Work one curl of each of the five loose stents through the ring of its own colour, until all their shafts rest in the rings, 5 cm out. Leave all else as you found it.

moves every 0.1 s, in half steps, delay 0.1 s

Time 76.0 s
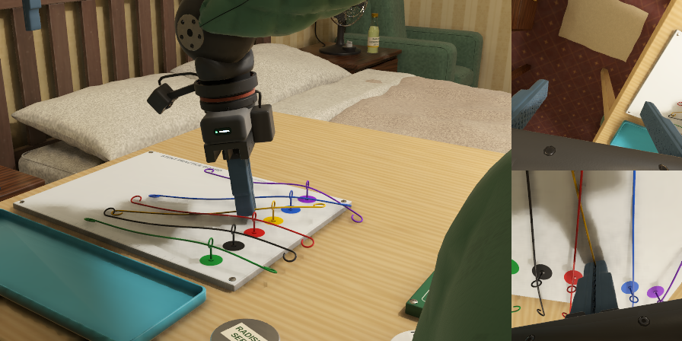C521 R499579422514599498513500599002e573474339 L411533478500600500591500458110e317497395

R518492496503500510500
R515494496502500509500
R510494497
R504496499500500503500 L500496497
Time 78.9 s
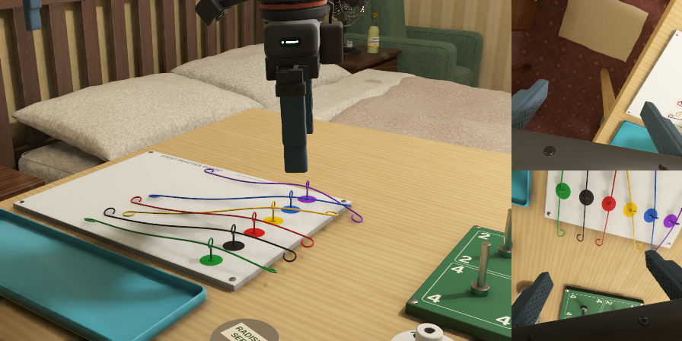C521 R512553403507600499513500599110e592463314 L411533478500600500591500458110e317497396

hold
hold
L500496497
hold
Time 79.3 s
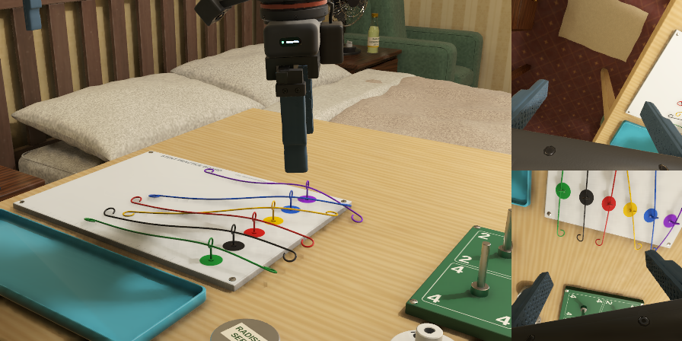C521 R512553403507600499513500599110e592463314 L411533478500600500591500458110e317497395

done
